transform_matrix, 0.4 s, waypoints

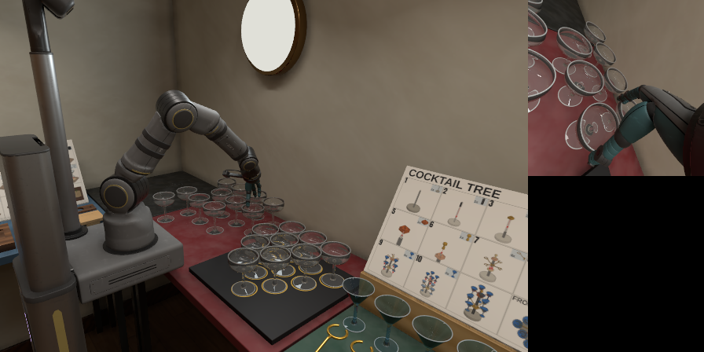R 518 19 954, 0 0 -100, 82 57 0, 81, tips 12 -16 100, 17 92 103, 4 96 102. Base. Camera -242 -946 1447, 61 73 -31, 77 -64 2
matrix: -0.568 0.823 0.003 0.518 0.823 0.568 0.001 0.019 -0.001 0.003 -1.000 0.954; gripper: 0.081; thumb: 0.012 -0.016 0.100; index: 0.017 0.092 0.103; middle: 0.004 0.096 0.102
base: 0.000 0.000 0.000

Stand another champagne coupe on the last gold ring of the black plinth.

matrix: -0.568 0.823 0.004 0.517 0.823 0.568 0.004 0.019 0.000 0.006 -1.000 0.939; thumb: 0.012 -0.015 0.100; index: 0.017 0.094 0.101; middle: 0.004 0.095 0.103
